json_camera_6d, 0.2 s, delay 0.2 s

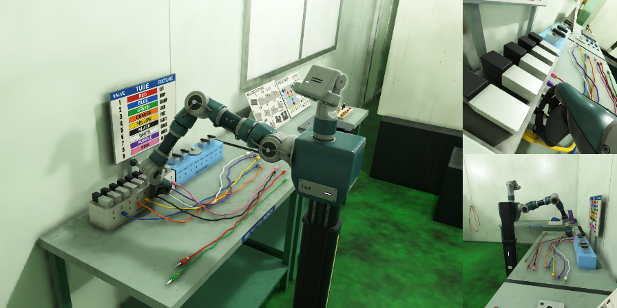R -331 190 1802, -26 86 45, 46 -30 84, 2, tips 16 34 107, 19 57 108, 6 45 63, -10 43 56, -22 42 51. Base. Camera 979, 4 -91 -42
{"arm": {"position": [-0.331, 0.190, 1.802], "rotation": [-0.850, -0.419, 0.320, 0.461, -0.297, 0.836], "gripper": 0.002, "thumb": [0.016, 0.034, 0.107], "index": [0.019, 0.057, 0.108], "middle": [0.006, 0.045, 0.063], "ring": [-0.010, 0.043, 0.056], "little": [-0.022, 0.042, 0.051]}, "base": [0.000, 0.000, 0.000]}

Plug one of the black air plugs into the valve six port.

{"arm": {"position": [-0.330, 0.190, 1.801], "rotation": [-0.851, -0.416, 0.320, 0.461, -0.298, 0.836], "gripper": 0.000, "thumb": [0.017, 0.036, 0.106], "index": [0.020, 0.055, 0.108], "middle": [0.006, 0.045, 0.063], "ring": [-0.010, 0.042, 0.057], "little": [-0.022, 0.042, 0.051]}, "base": [0.000, 0.000, 0.000]}
